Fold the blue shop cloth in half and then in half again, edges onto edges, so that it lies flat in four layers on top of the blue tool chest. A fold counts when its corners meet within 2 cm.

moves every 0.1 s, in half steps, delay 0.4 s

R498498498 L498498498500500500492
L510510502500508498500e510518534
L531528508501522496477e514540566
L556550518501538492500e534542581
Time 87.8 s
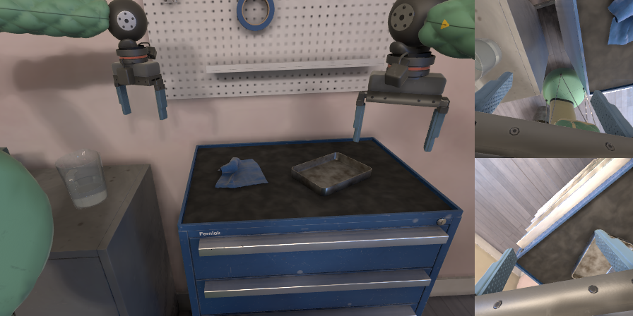C527 R572557370500600500409500542110e619523254 L439554417500600500591500458110e323489365

R498498502 L579566525502552490485e556536583
L591574525504558489500
L595576524506560487490
L597576524507562485500
L593578525509562485500
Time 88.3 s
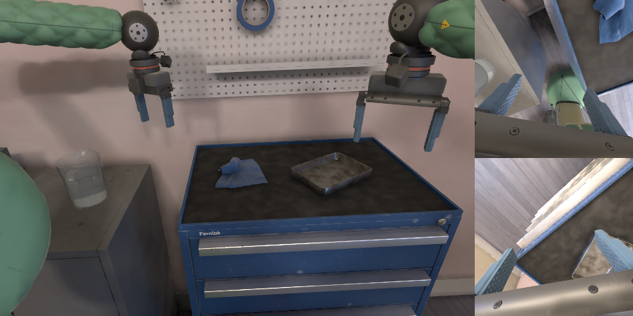C527 R572557370500600500409500542110e619523254 L445560419503600500583498445087e325494375

R496496499 L581578523510560488500
L567574521510556488500
L550562515508544489500
L533548510507528493500
L518528503505514495500
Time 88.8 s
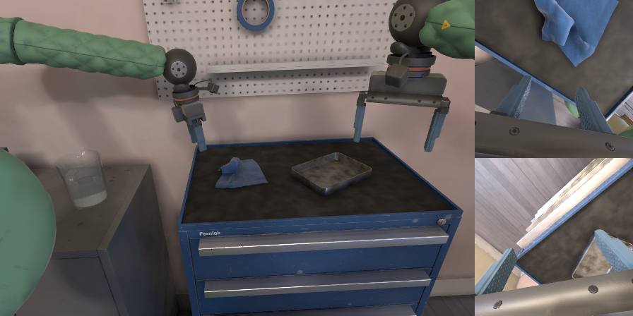C527 R572557370500600500409500542110e619523254 L470581427513599501542495409062e341503394

hold
R496496497
hold
L498498500
hold
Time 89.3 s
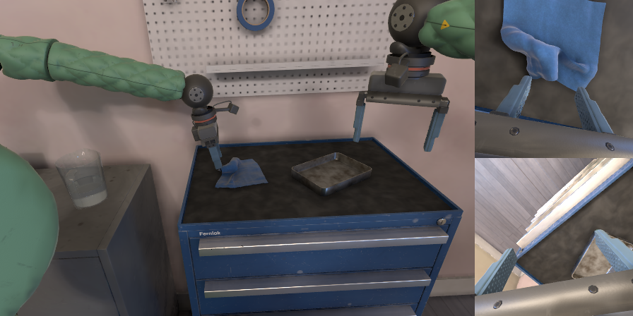C527 R572557370500600500409500542110e619523254 L482597431521598502509500400062e350512404

hold
L496496499
hold
hold
L498500500500500502500
L504512501499506506500
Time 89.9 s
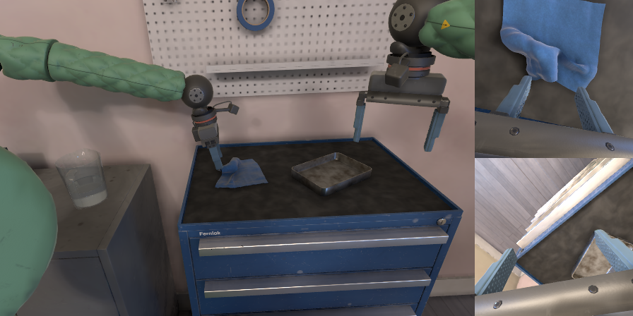C527 R572557370500600500409500542110e619523254 L483597431521598502509500400062e350512404

L512528500500512512500
L510538500499510516500
L502540498499504518500e555510522
L496536499499500514500e538528527
L496530499500500510500e525540531
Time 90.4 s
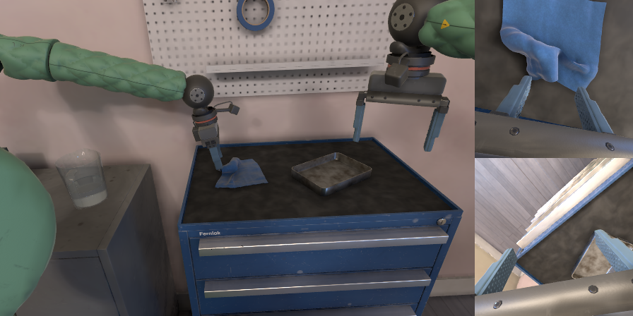C527 R572557370500600500409500542110e619523254 L483597431520598502508500400062e352512405

L496524499e518536526
L496518499502500502500e515522517
L496510497
hold
hold
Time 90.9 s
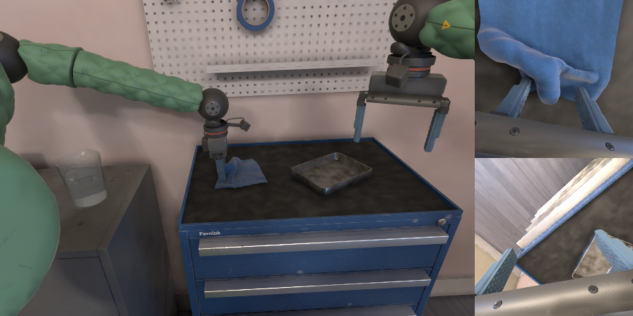C527 R572557370500600500409500542110e619523254 L484608431506600500503499400062e361516410

hold
R483506515500506500493 L494506499500496500511
R466516532500512502481 L490502498500492500520
R450526552499516504500e484480566 L486502499500488498500
R439530564499520506476e477474579 L482502499500486498518
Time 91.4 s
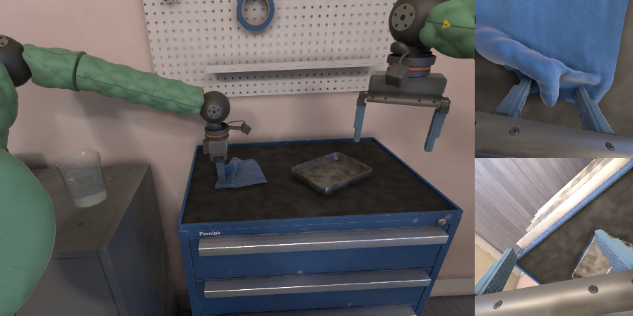C527 R572557370500600500409500542110e619523254 L484609431505600500503500400062e362517411

R434532571497522506500e473476591 L478502498500484500500
R436532572497522504487e471482592 L478502498500484500508
R438530572499520504500e469486594 L480502496500486500500
R438530574499520504488e469488594 L480502496500488500506
R438530574499520504500e464490595 L480502496500488500500
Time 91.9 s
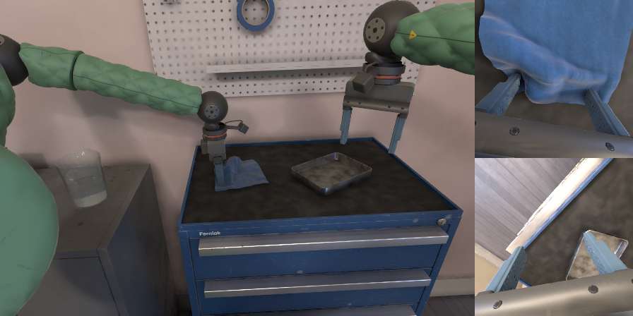C527 R563562380497600499415498552078e615519265 L482609431505600501511500401092e360516410

R438530574497520506487e462496597 L482502497500490500500
R438528572497522506500e460500594 L484502497500494500500
R438530574499522504488e458502596 L488502498500496500500
R438532570499520504500e457506592 L492500499
R439534568497522506500e455510591 L496496497500498500500
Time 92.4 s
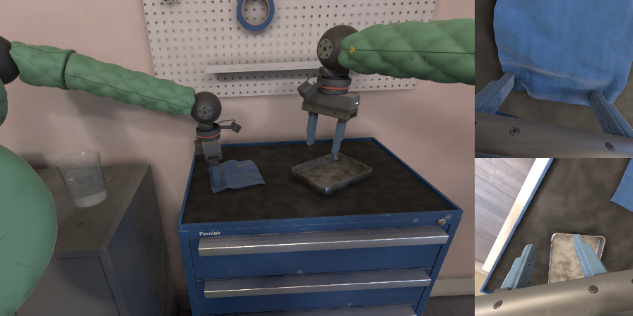C527 R546572399493600497427497568053e606513287 L478609431505600501523500403106e356515409

R437534568497524506500e453514591 L498484498
R437538566497524506500e453520591 L499470496501500496490
R436542559497524506500e452522587 L501464492505500485460
R435544553495526505500e452524583 L502470490507498473460
R435548543495528505500e456526575 L504476487508498469460
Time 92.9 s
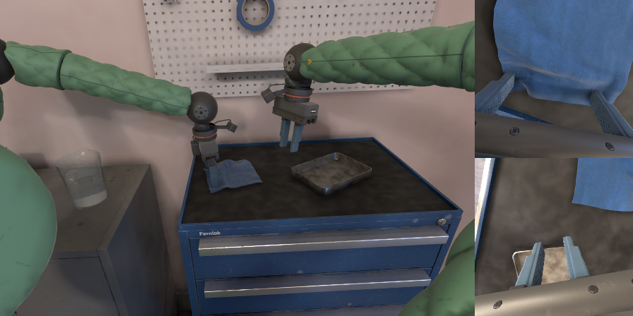C527 R529581419488599496442496581028e594512309 L476609431505600501527500404106e355515408

R443550532495528505500e464530565 L506482487507498471460
R459546515495520503500e475528548 L508486487506498477500
R475532504500510502500e486522534 L506488489505498483500
R486516497e492516521
hold
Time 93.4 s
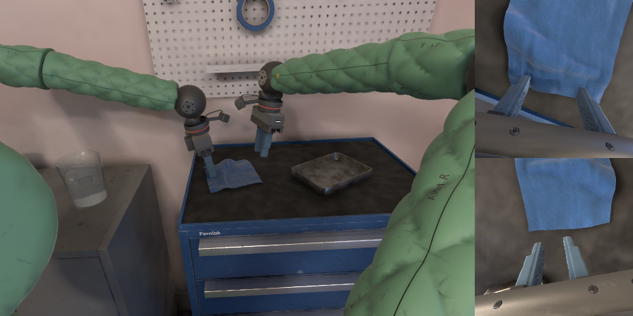C527 R512593434483598494462499593028e582515327 L476602430520598506527500404066e344516405

hold
hold
hold
hold
R503496494 L503498496
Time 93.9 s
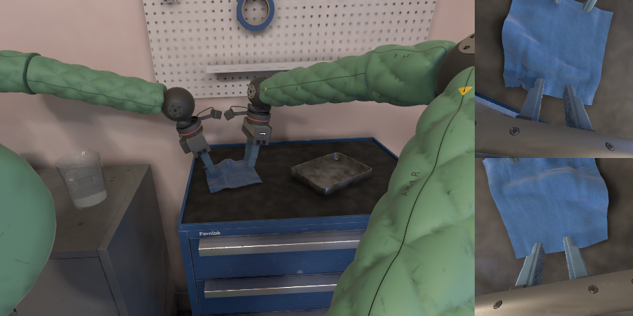C527 R505601436480598494472500596028e579517332 L477600428532594510529500404028e338518403

R503494492 L505498495
hold
hold
R500498498 L500496498
hold
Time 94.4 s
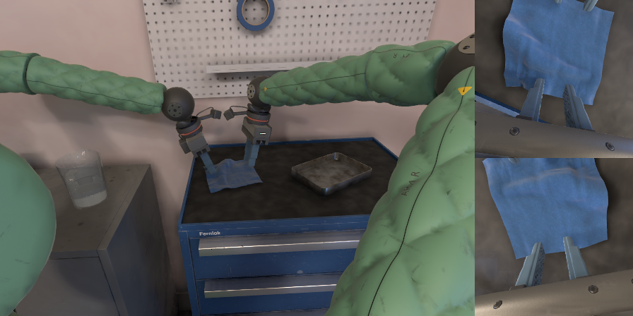C527 R505601437480598494471500596028e579517332 L477601428532594510529500404028e338518403

R500504500500498500500 L500502498
R495520503498496502500 L500516500500496498500
R493532507498494502500 L500526502500494498500
R495532503 L500528502
R500526500 L500526498
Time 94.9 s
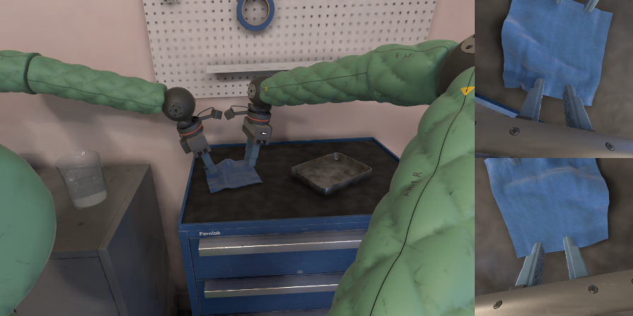C527 R505600436480598494472500596028e579517332 L477601428532594510529500404028e338518403

R501518496 L501520496
R501510496502500500496e495514515 L501510494500498500497
R501504496500498500500e493510515 L501504496
R501504496500498500490 L501504496500498500490
R500504498500496500500
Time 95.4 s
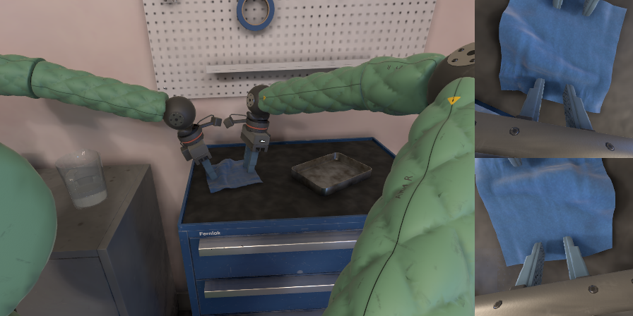C527 R504608438480598492468501595028e579522336 L477607429533594510531500405028e339519405

R502504498500496500491 L500504498500496500492
hold
R500504498500498500495 L500504498500498502495
R500504498500496500500 L500504498500498502500
L500504498500496502500
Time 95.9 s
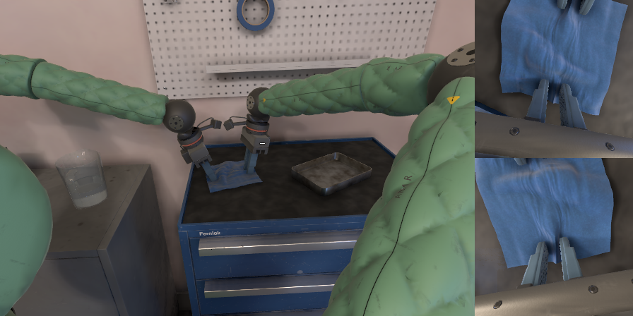C527 R504609437480598493467500594019e579522336 L477608429533594511533500405017e340519405

hold
hold
R501494496504504501500 L500496498504506501500
R501484496509508504500 L500484498509510504500
R501464496519506508500 L503466496519506508490
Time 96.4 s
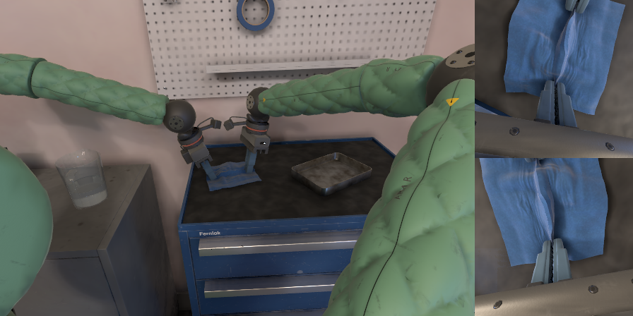C527 R504609437480598492465500593002e579522337 L477608429532594512535500406002e340518405

R501448496529502509500 L503450496529502509500e526454480
R500440500535502510500 L500440500535500510500e524460482
R498442510537500511500 L495442507539500511500e518482493
R493448525539500511500 L492448523538500513500e516496503
R490458533538500513500 L490456535538500513500e514510513
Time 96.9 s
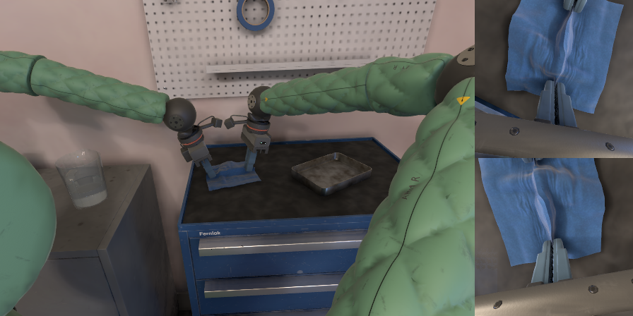C527 R504606438478597500468493594002e582521332 L477606429530594517532507405002e341515403

R492468535536500513500 L492468535537500511500e519502510
R495478530537500511500 L493478529537500511500e522504512
R499490518537500511500 L495490517537500511500e529512520
R502502502537500511500 L499502504537500511500e538512523
R507514483533500510500e523506472 L506516481533500510500e549522533
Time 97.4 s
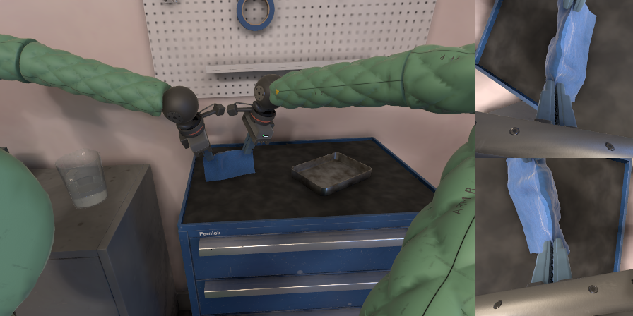C527 R502592442468589531471459587002e589518322 L475592433520586547528541413002e343509400

R511524461529500509500 L513524462529500509500e559522535
R513528450517500507500 L515530452517500505500e562514528
R514534444 L516534446e559506521
R516534448 L516534446
R515536450e526524482 L515536450
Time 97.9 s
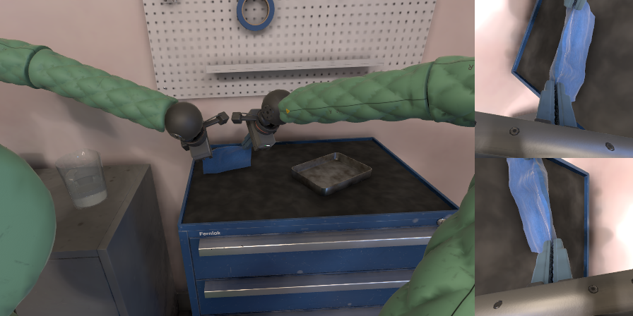C527 R502592446459571557477431569002e595518314 L475591437513568572523569431002e349511403

R513532454e539546485 L513532454e547520523
R510528457e545560486 L512526457e537540533
R508516469e538554491 L508516469e524546533
R504510478500500500512e527544497 L504510478500500500512e518538526
R499502486e514528503 L500502488e511524516
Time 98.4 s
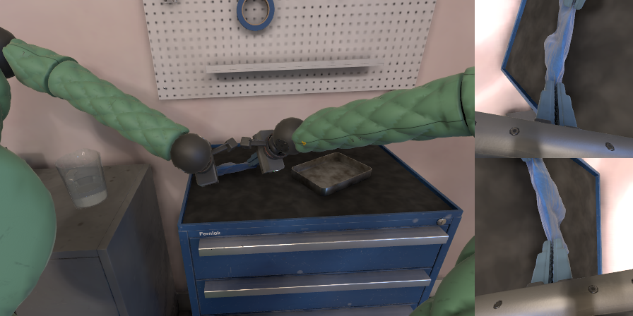C527 R506601433457565562479426564002e599516304 L479601424511563577521574436002e363511408

L499498494e506514509
R498496498 L498494498e503508505
R498496500
hold
hold
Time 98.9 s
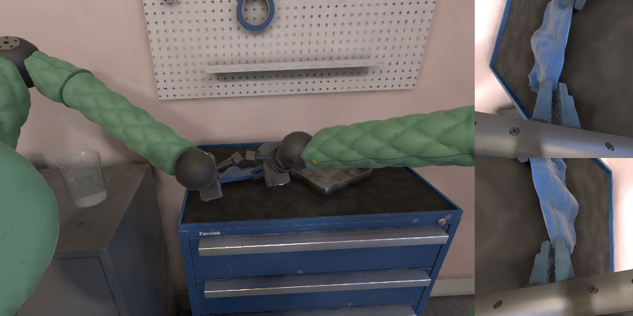C527 R509605426457565562479426564015e608525300 L481605417511563577521574436014e368518413

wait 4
R494498499 L496498499
R492498499
hold
hold
L498496498
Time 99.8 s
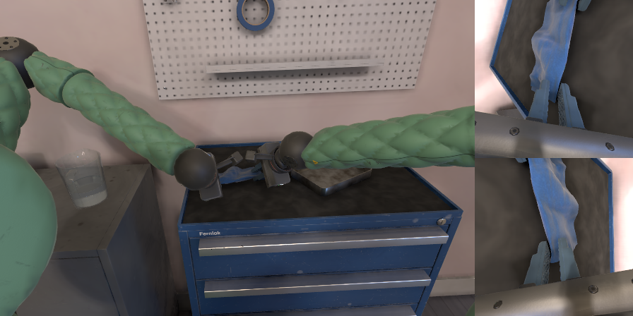C527 R509605426457565562479426564014e608525300 L481605417511563577521574436014e368518413

hold
R499496492 L499496492
R504494480 L504494478e514522515
R508490469 L508488467e516538523
R509482463 L511482463e518544526
R506472467491506502500 L495470462494500501521e491532515
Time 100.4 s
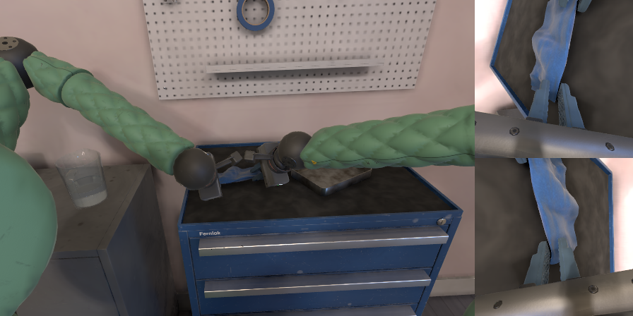C527 R508605426457565562479426564014e608525300 L481605417511563577521574436014e367518413

R500462478478518508500 L464454463481500503500e447514498
R490464490468526510503 L437444468473500503540e408504483
R480468498463532512500 L421446475471500505528e392508478
R479478504463536514505 L420454481471500505510e392500468
R480484509461540511500 L423456486473500503500e397482453
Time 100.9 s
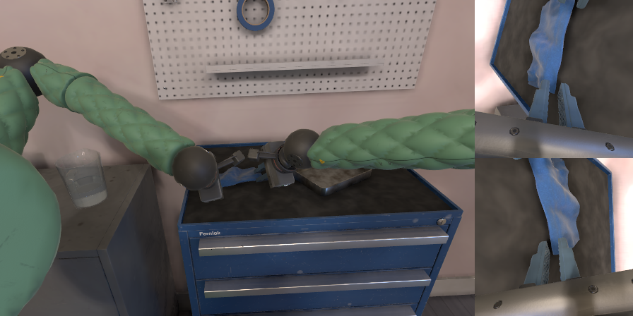C527 R511601419458567561483428568014e610524293 L482600408510566574520572433017e369524417

R480488511464540510500 L437462486479500502500e418490459
R475490512464542510500 L452468487483498503500e441506477
R475494514466542508504 L471480491489498502500e469514492
R475498516467544504500 L489490494496500501500
R475500516467544502500
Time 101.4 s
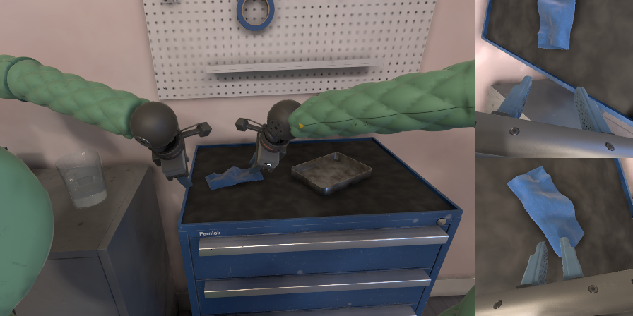C527 R506595419468582547514455588019e601513298 L462588402509583556518554418060e341522407

R473500515467546502500 L503496496
R475504514471546501500e424472559
R477508514472548497500
R479510512472548495500
R482512511474548495500 L500498498
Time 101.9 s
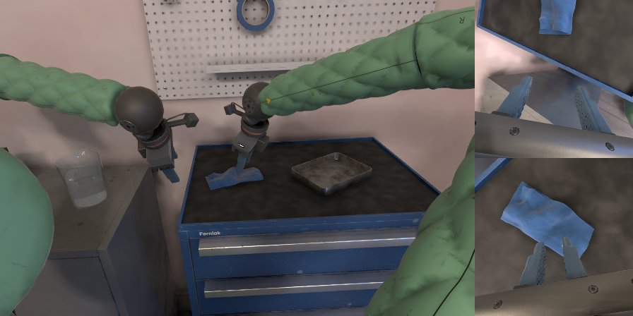C527 R499595424479593530551485584023e585502310 L457585401508586550518548414060e332522403

R486512508477546494500 L500498498
R489512504479544492500
R494512501483536491500
R498510500487528492500e476518540
R500504498493518495500e498528534
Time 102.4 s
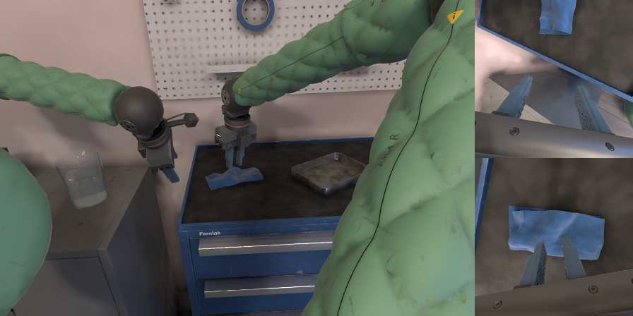C527 R493598428491599511583501555023e565494322 L457585401508586550518548414060e332522403

hold
R503498496500502500500
hold
hold
hold
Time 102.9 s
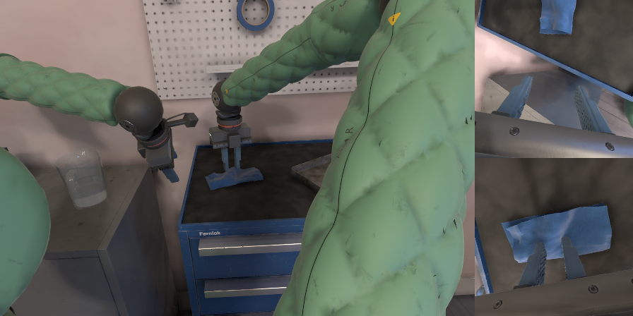C527 R492601428500600500595500532023e555494329 L457585401508586550518548414060e332522403

hold
R505496497 L505498497
R505496497
hold
L501496496
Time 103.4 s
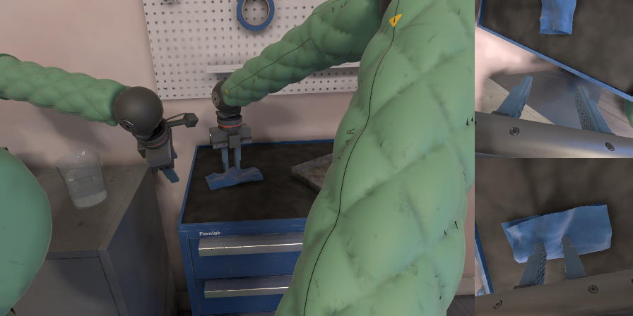C527 R492601428500600500595500531023e555494330 L457585401508586550518548414060e332522403

R500498498
R501500496500500500527
R503512492500502500500
R506526489500506500500
R506530491
R503528494
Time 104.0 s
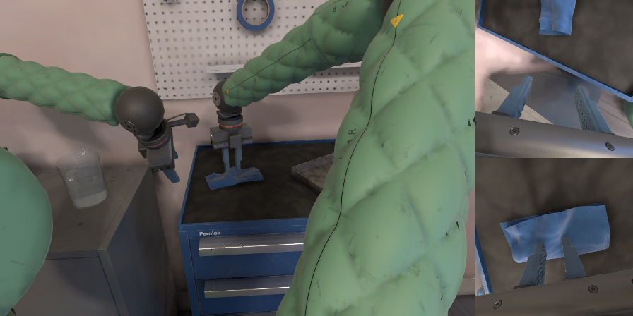C527 R492601428500600500595500531023e555494330 L457585401508586550518548414060e333522403

R500522498
R500514498500500498497
R501506496
R501504496500498500490
hold
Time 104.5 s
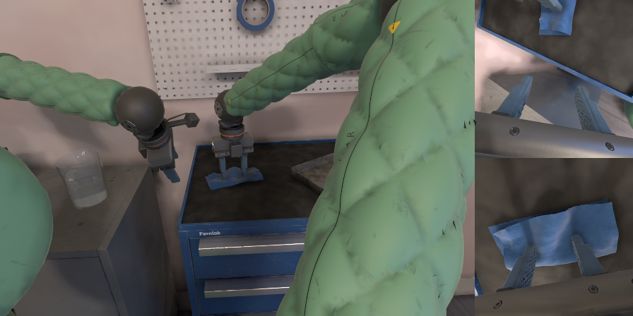C527 R493607427500600500596500529050e556496331 L457585401508586550518548414060e333522403

R502502498500496500490
R502502498500496500500
R500502498500496500490
R501502496500498500490
R501502496500498500490
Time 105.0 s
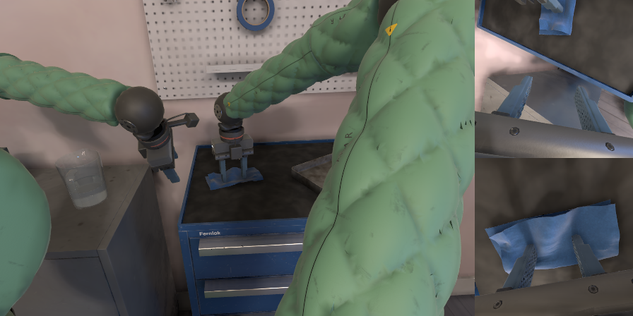C527 R493609427500600500595500530050e555497332 L457585401508586550518548414060e333522403

R503504496500496500490
R503502496500496500490
R501502496500498500493
R501504496500498500491
R501502496500496500500
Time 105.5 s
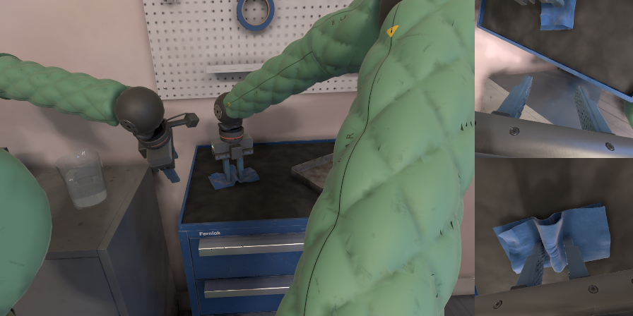C527 R493609427500600500595500533021e556497332 L457585401508586550518548414060e333522403

hold
R500504498500498500500
R501504496500496500500
hold
hold
